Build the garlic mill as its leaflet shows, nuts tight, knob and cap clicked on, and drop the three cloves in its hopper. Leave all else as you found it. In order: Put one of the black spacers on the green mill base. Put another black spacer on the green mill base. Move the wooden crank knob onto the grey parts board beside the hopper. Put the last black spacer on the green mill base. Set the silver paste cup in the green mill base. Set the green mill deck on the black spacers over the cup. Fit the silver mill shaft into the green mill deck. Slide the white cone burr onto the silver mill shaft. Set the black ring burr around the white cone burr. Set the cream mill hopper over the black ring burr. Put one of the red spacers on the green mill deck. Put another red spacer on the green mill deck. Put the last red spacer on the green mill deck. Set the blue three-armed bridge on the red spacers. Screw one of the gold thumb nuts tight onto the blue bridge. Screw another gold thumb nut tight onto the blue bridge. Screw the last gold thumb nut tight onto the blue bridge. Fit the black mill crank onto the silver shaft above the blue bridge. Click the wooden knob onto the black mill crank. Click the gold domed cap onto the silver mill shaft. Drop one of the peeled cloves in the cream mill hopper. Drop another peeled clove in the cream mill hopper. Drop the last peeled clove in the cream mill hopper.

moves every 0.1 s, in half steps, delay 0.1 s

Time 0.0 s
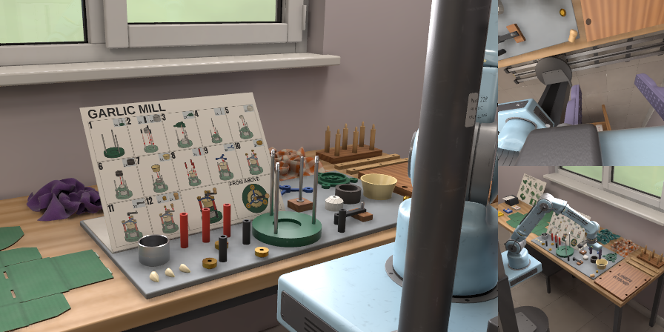C517 R619557555500600500586500552072e596467487

hold
B500495500
B500482500
B500468500
B500462499
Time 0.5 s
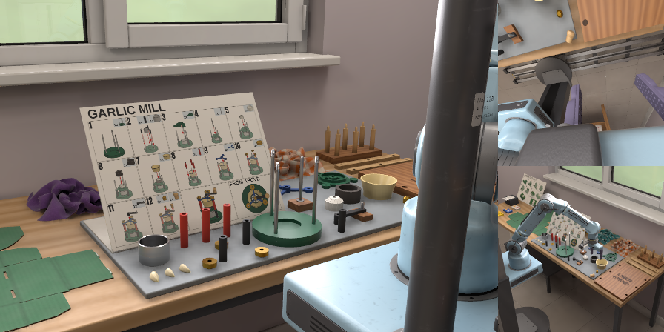C517 R623557557501600500586499552072e598467489

B500469499
B500484500
hold
hold
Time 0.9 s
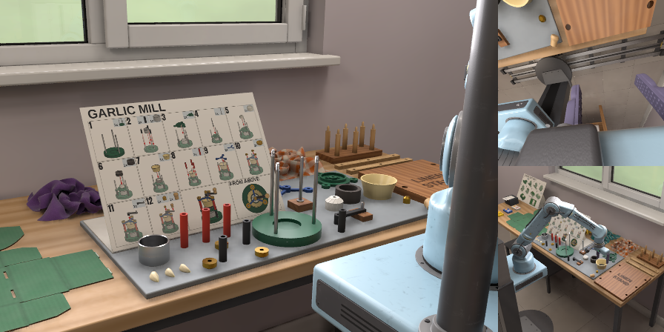C517 R633557563500600500586500552072e609467495

hold
hold
hold
R482510492498504498460
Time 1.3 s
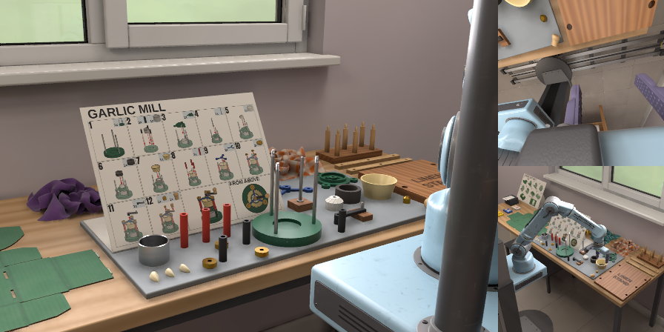C517 R632557563500600500586500552072e609467495

R461520482493508497460
R436532471490514494460
R422540464488518492464
R411544460486518493500
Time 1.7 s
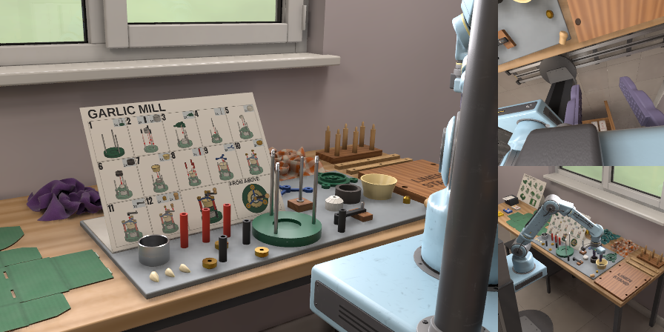C517 R622563558503600495589500545045e604466496

R409546461484518493500
R411546458484520493500
R407548457483520496500
R407546459483520496500
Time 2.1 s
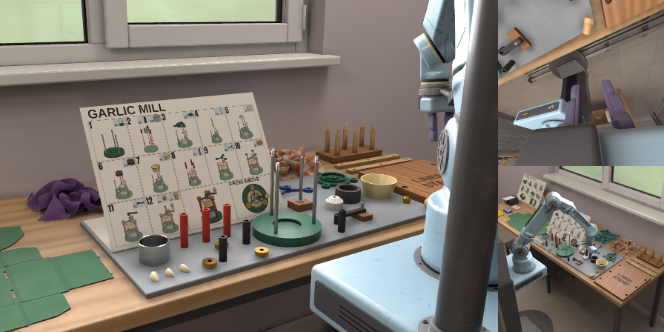C517 R603573549506598483595499531029e593466499

R409546459483520496500
R407546457483520498500
R409546459485518497500
R409546459485518497500
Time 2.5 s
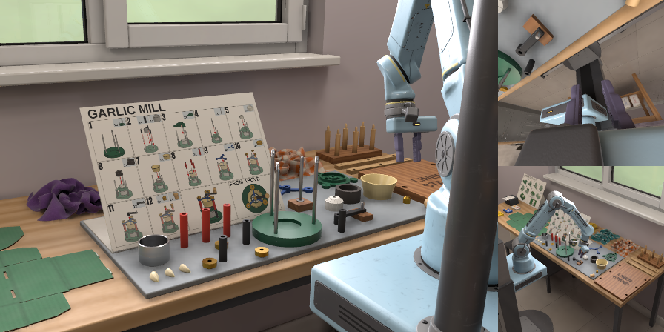C517 R582583540505595470599500517029e583470504

R407544459484520500500
R409544461484520500500
R411544460484518500500
R414542462484518502500
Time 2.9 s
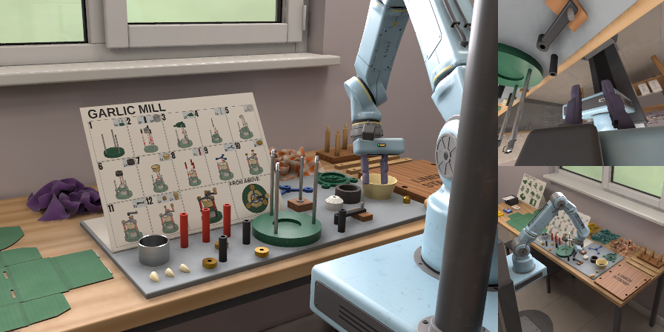C517 R562593531501591458600499502029e572476510

R428536469486516501500
R453530480492510502500
R475522489496504501500
R491512496498502500500
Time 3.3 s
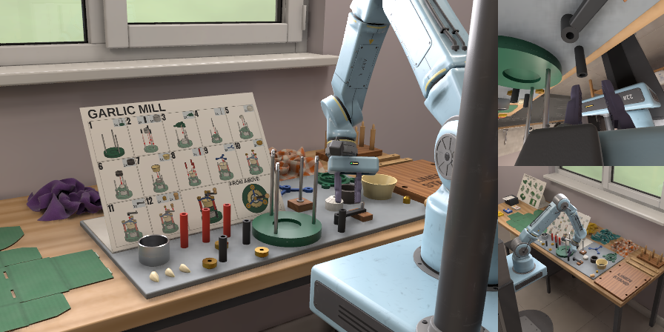C517 R549600525497587451600500493029e565483515

hold
R500500500
hold
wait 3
R499516504
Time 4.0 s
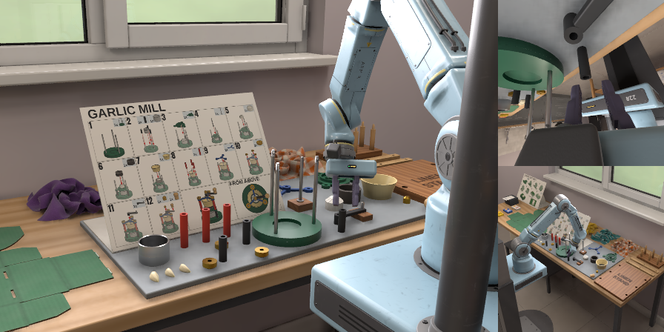C517 R548601525496587450600500492029e564485516

R497530507
R499536504
R500530500
R502518500
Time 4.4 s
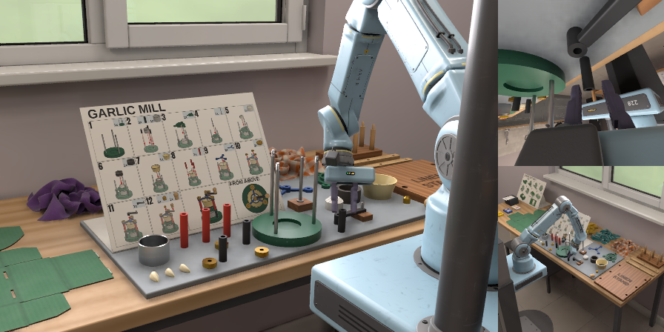C517 R548606526496587450600500492029e563489519

R504506501
hold
hold
R500500500500500500483
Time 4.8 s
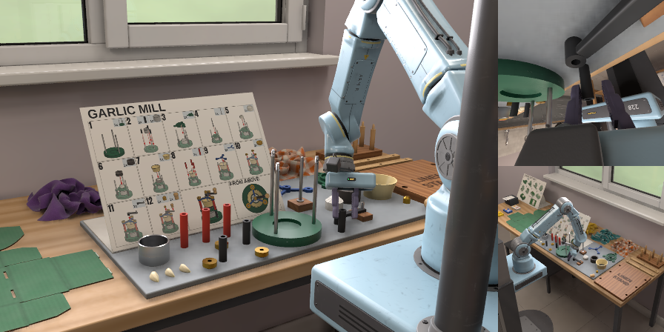C517 R548609526496587450600500492029e563490520

hold
hold
hold
hold
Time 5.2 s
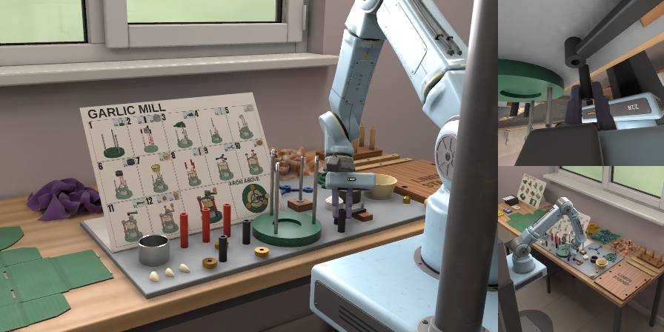C517 R548609526496587450600500492015e563490520

hold
R500478500500500500495
R500454500
R498426498500502500500
R496406499500504500500
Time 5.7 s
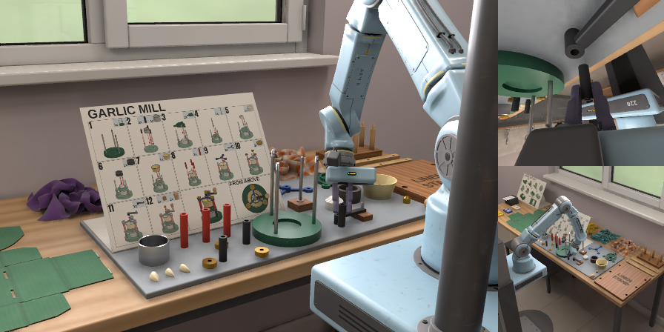C517 R548604526496587450600500492015e564487518

R490396500500510500500
R480394500500520500500e522438440
R469400499498530500500
R463402498498536500500
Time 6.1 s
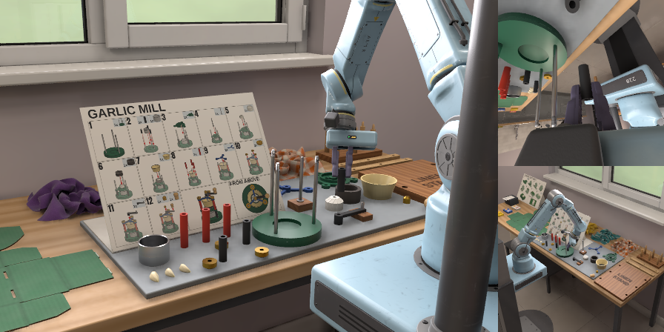C517 R546583526492587451599500484015e567473505

R463420498500536500500
R467440499500532500500
R480466500498522502500
R490492500498510502500
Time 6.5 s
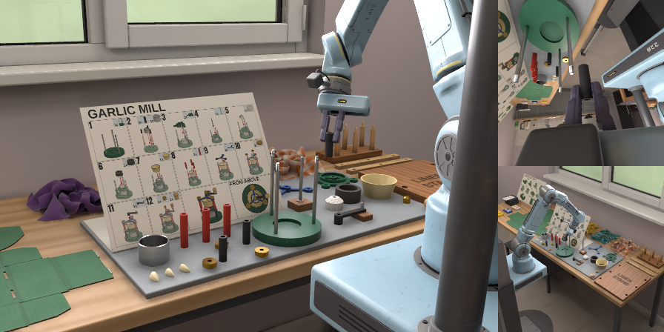C517 R538565525480587455591500459015e569464494

hold
hold
hold
hold
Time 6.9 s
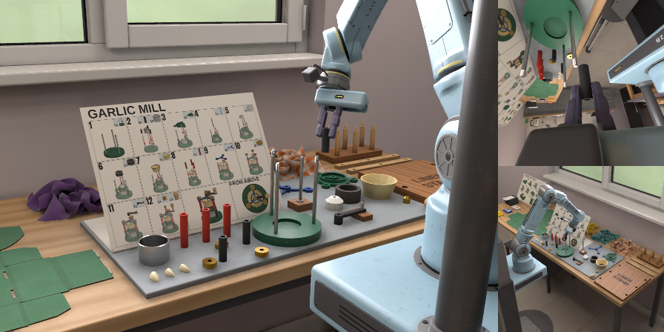C517 R537563525477586455589500454015e569463493

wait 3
R498500500
R494500499
R489500498502500500500
R487502499
R487502499
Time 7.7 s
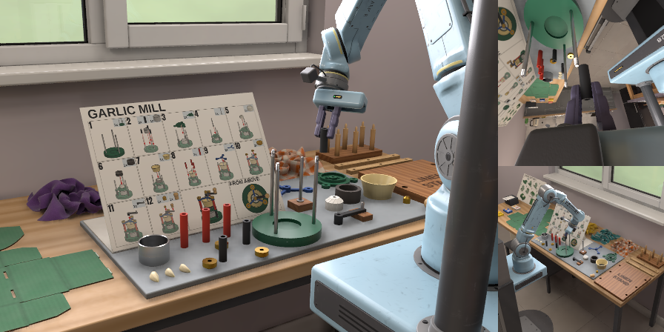C517 R536564525477587456589500455015e569463493

R488502501
R492504500
R496508499
R498510498
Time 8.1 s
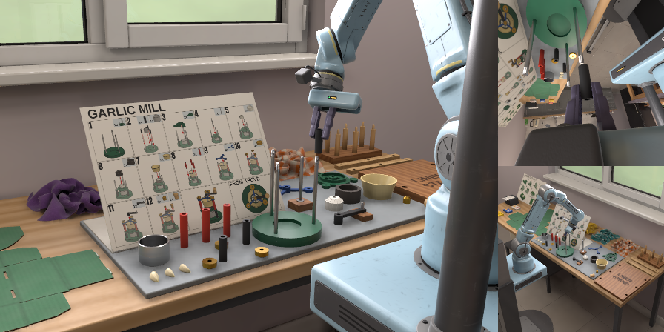C517 R533564525477587456589500455015e567464493

R498512500
R498512500
R500512500
R500510500
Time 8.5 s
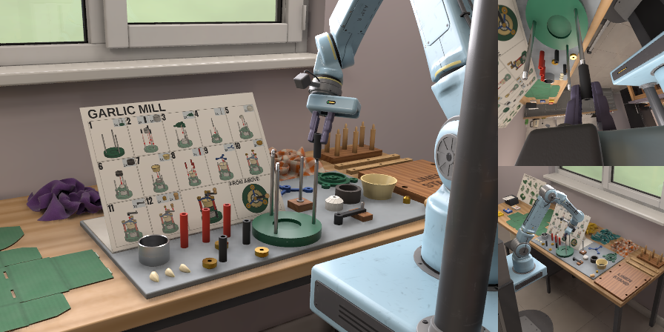C517 R533567525477587456589500455015e567465495

R500510500
R500512500
R500512500
R500508500
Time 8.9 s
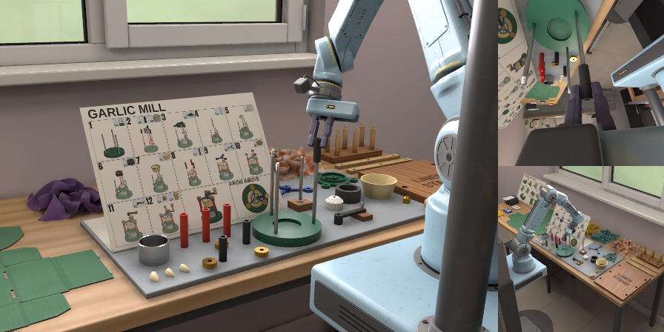C517 R533569525477587456589500455015e566466496

hold
hold
R500522500
R500544500
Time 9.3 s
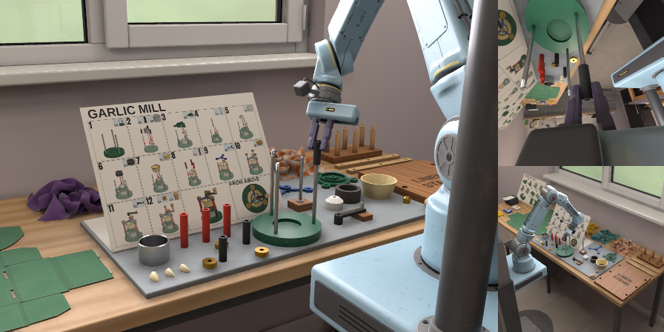C517 R533570525477587456589500455015e566466497

R500564500
R500574500
R500580500
R500580500
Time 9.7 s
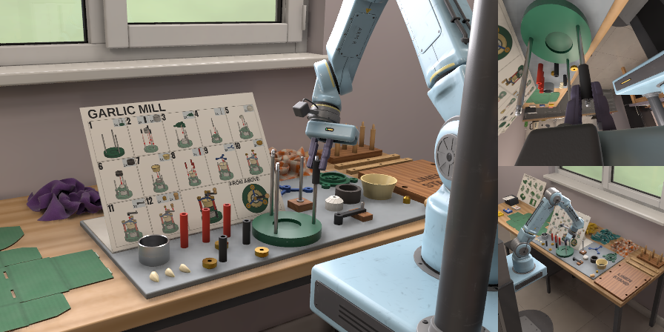C517 R533583525477587456589500455015e564472504

R502574500
R502568500
R500550500
R500530500
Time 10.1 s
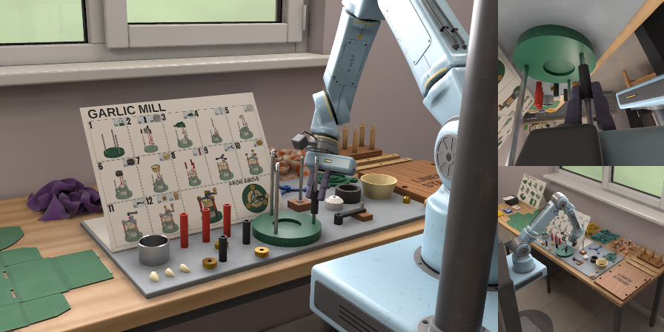C517 R533599525477587456589500455015e561483514

R500512500
R500504500
hold
hold
